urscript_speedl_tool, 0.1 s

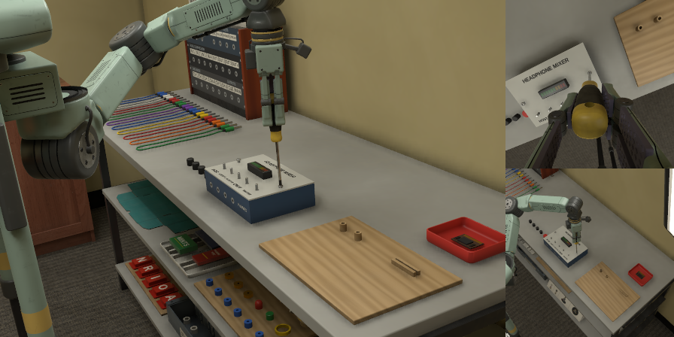R 13 352 1289, 0 100 0, 3 0 -100, 30. Base. Camera 576, -3 34 94, 100 8 0

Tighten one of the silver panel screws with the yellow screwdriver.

speedl(in_tool([-0.001, -0.013, 0.000, -0.03, 0.00, 2.19]), a=5)
rq_move(214)
set_base([0.000, 0.000, 0.00])
